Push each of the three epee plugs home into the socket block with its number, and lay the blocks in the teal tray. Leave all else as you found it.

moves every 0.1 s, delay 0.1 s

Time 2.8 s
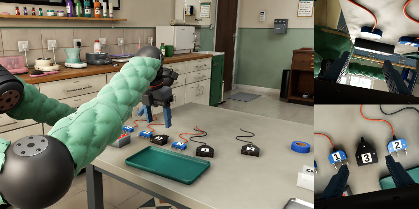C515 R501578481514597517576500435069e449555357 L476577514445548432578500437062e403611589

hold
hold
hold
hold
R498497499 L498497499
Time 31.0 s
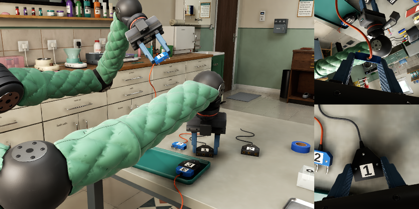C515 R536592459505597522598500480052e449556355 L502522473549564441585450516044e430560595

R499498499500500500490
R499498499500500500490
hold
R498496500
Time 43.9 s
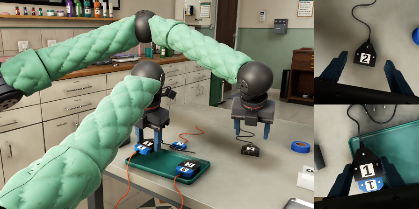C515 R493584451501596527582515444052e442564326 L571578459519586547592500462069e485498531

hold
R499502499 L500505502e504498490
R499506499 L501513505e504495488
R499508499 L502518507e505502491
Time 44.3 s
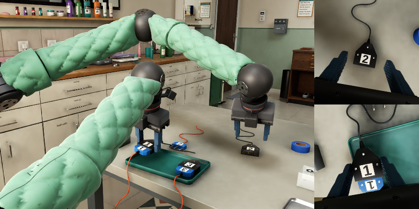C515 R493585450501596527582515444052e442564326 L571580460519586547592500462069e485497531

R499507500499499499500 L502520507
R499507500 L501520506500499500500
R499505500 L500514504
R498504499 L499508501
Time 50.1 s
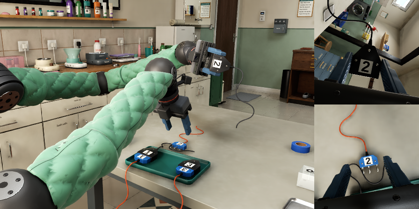C515 R517579470528588537581500441062e446562340 L547527472536507407521402501052e431564594

R503521505
R502520503501500500500
R500514501
R499508500
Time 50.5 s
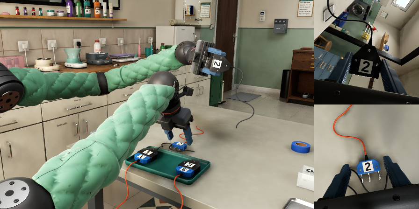C515 R519589472528588538581500441062e446567342 L547527472536507407521402501052e431564594

R499504500500500500460
R499501500500500500460
R499499499500500500460
R499500499500500500490
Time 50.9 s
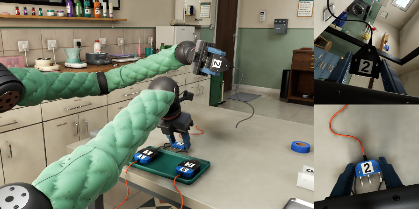C515 R519592473528588538581500441044e445568342 L547527472536507407521402501052e431564594

R499500499499500500490
R499500500499500500490
R499498499
R499488498
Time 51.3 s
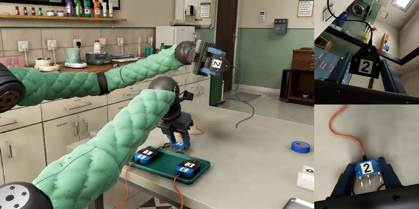C515 R519592473527588538581500441044e445568342 L547527472536507407521402501052e431564594

R498476497501498499500
R496467496504489497500e500498498
R495463494507479495500e497506491
R493462491510471493500e496512489
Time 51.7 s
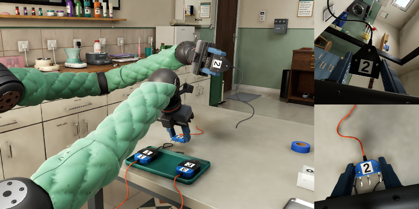C515 R518584472526587542584500447044e445566340 L547527472536507407521402501052e431564594

R492464489512469491500 L498498499
R493464487514469488500
R492463486515468486500 L497498498
R491465484516470484500 L493498489
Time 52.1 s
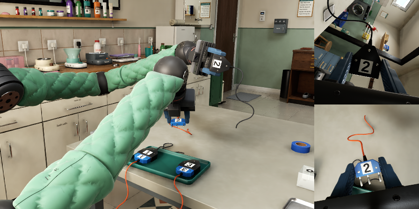C515 R516568467514575565599492489044e443571333 L547527472536507407521402501052e431564594

R491465482517472483500 L489499479
R491466479518474482500e492532504 L483499467
R491467479519476481500 L479500460
R490467478521477479500 L475500454
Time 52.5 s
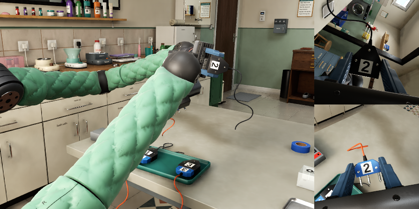C515 R512553459499555583590465525044e439582330 L543527464536507407521402501052e433562594

R491468477521479479500 L474498454
R492467476523480478500 L474496458
R492467476524483478500 L478497466
R492468476525485478500 L483497476
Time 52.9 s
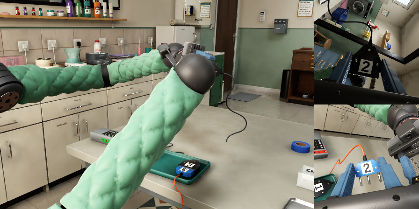C515 R509539449483529594563429533044e436595333 L533527444537507407521402501052e438553592

R494468476525487477500 L486496484
R499471481523490480500e501507518 L492497492
R502476489519494485500e504498512
R506485498512497491500e505492507
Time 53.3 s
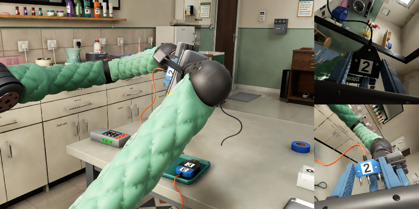C515 R507526439470502595530405511044e435602341 L528527437536507407521402501052e440549591

R507493506506498495500e506486502
R504497506e505489500
hold
hold
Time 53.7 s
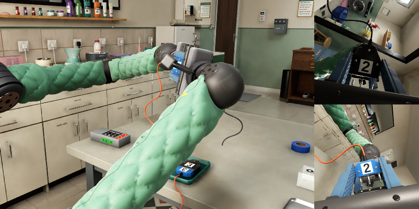C515 R511523439467494594521402501044e436598341 L528527437536507407521402501052e440549591

L497497499
hold
hold
L496498499
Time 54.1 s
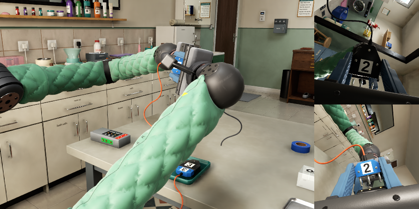C515 R511523439467494594521402501044e436598341 L528527437536507407521402501052e440550591

hold
hold
hold
hold
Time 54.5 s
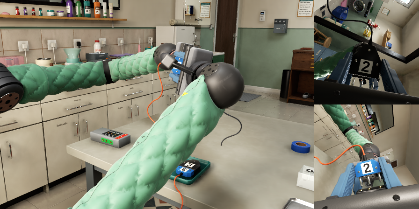C515 R511523440467494594521402501044e436598341 L528527437536507407521402501052e440550591

hold
hold
hold
hold
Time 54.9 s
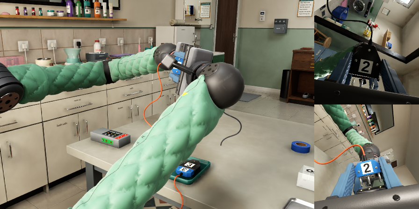C515 R511523440467494594521402501044e436598341 L528527437536507407521402501052e440550591

hold
hold
hold
hold
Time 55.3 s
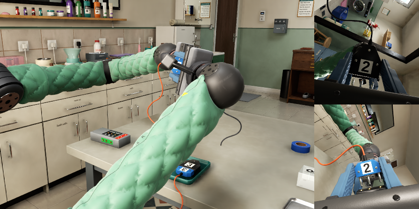C515 R511523440467494594521402501044e436598341 L528527437536507407521402501052e440550591

hold
hold
hold
hold
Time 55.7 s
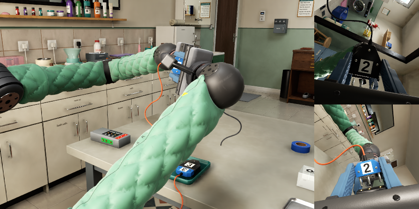C515 R511523440467494594521402501044e436598341 L528527437536507407521402501052e440550591

hold
hold
hold
hold
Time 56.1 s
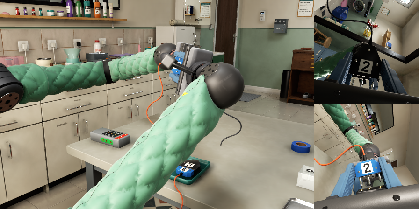C515 R511523440467494594521402501044e436598341 L528527437536507407521402501052e440550591

hold
hold
hold
hold
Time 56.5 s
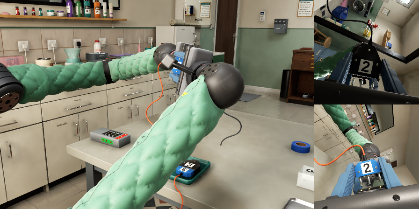C515 R511523440467494594521402501044e436598341 L528527437536507407521402501052e440550591

hold
R500499498501500501500
R502500498501500502500
R503500498
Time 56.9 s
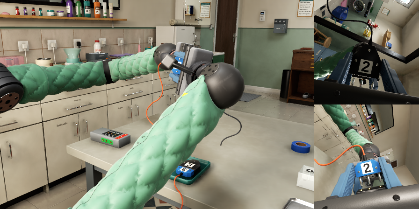C515 R511523439467493594521402500044e436598341 L528527437536507407521402501052e440550591

R504499499
R505500499 L496497499
R506500498500501500500 L495497500500501500500
R507500498 L494497500
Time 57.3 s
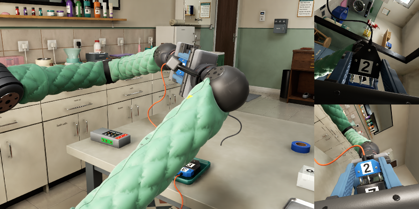C515 R513524439467492594523403500044e437598342 L528527437537507407521402501052e440550591

R508500497
R507500497499502500500 L493497500500502499500
R507500497499503500500 L492497500
R508501496 L490496500
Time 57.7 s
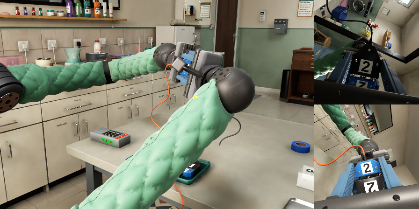C515 R515524439467492594523403500044e437596343 L528527437536507407521402501052e440550591

R508501496 L489496500500503500500
R506500496
hold
R503500496 L492497499500502500500
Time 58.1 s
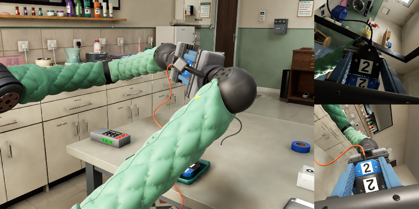C515 R517524439467492594523403500044e438596343 L528526438536506407521402501052e440550591

R500500497500501500500 L494498498500501500500
R498499498500500500500 L497498498501500500500
R497498499500499500500 L499498498501499500500
L499498499
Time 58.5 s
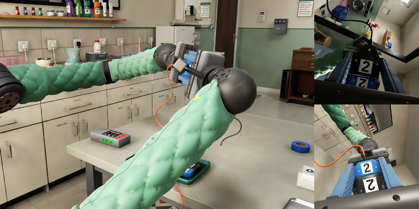C515 R516524438467492594523403500044e437596343 L528527437536507407521402501052e440550591

hold
hold
R496498500
hold
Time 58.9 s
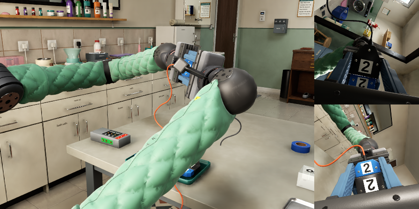C515 R516524438467492594523403500044e438596343 L528527437536507407521402501052e440550591

hold
R497498500500499500515
hold
hold
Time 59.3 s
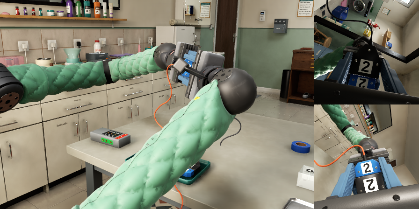C515 R516524438467492594523403500044e437596343 L528527437536507407521402501052e440550591

hold
hold
hold
R498498498
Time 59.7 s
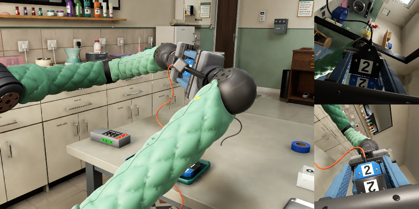C515 R516524438466492594523403500059e438596343 L528527437537507407521402501052e440549591

R496498488
R494498477499501500500 L496498498
R492497468497504499500 L492499497505497502500
R491496463496507498540 L487501496511495503500
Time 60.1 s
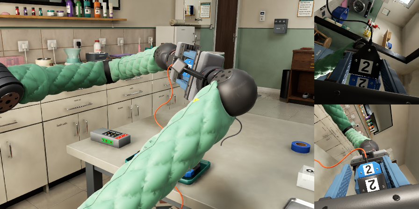C515 R515524433467493594523403500059e436597339 L528527437537507407521402501052e440549591

R488495456493511498540 L481502495518492505500
R486495451489515498540 L476505494524489508500
R484495449487517497526 L473506494528486510500
R481495449487518496500 L471507496531485511500
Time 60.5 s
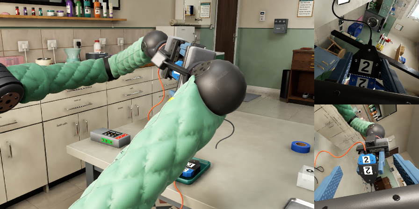C515 R511523415483504598521403508102e430598319 L521529435545533417530407479052e443544589

R480497454488517497500 L470509497532485511500e528442474
R480500459490516497500 L469513498532485511500e530438467
R483505470492512498500 L473520500532485511500e530435460
R488511481495506499500 L479526503533485511500
